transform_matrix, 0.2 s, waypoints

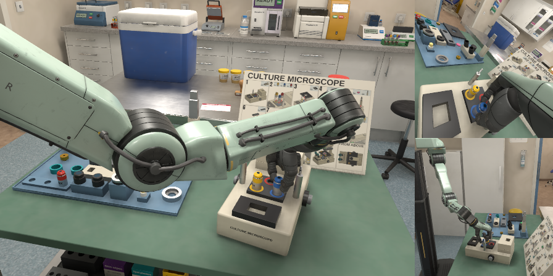R 420 -559 119, 2 0 -100, 96 27 2, 13, tips 19 34 148, 23 79 150, 8 53 84, -13 51 74. Camera -233 -367 561, 89 -2 -45, -1 -100 3
matrix: -0.268 0.963 0.023 0.420 0.963 0.268 -0.002 -0.559 -0.008 0.022 -1.000 0.119; gripper: 0.013; thumb: 0.019 0.034 0.148; index: 0.023 0.079 0.150; middle: 0.008 0.053 0.084; ring: -0.013 0.051 0.074

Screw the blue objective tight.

matrix: -0.268 0.963 0.015 0.421 0.963 0.268 0.002 -0.559 -0.002 0.016 -1.000 0.119; gripper: 0.000; thumb: 0.004 0.044 0.149; index: 0.037 0.070 0.150; ring: -0.013 0.051 0.073
